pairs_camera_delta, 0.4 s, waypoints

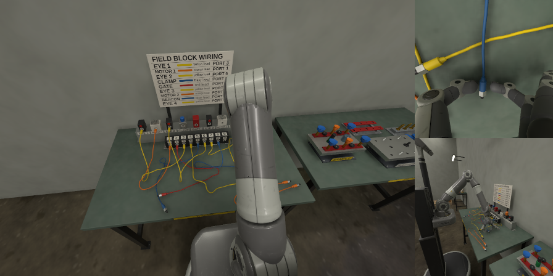R 255 169 948, 6 59 80, 3 -81 59, 24, tips 0 -24 157, 30 122 159, 0 23 160, -30 125 157. Base. Head -8 47. Camera 815, 0 -68 -73

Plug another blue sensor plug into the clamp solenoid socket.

position x=+0 y=+1 z=+1 rotation rx=+0.1 ry=+0.0 rz=+0.0 grip=-9 thumb thumb_x=+0 thumb_y=+4 thumb_z=+1 index index_x=+0 index_y=+2 index_z=-2 middle middle_x=+0 middle_y=-5 middle_z=+0 ring ring_x=+0 ring_y=+0 ring_z=+0 | base forward=+0 left=+0 turn_left=+0.0
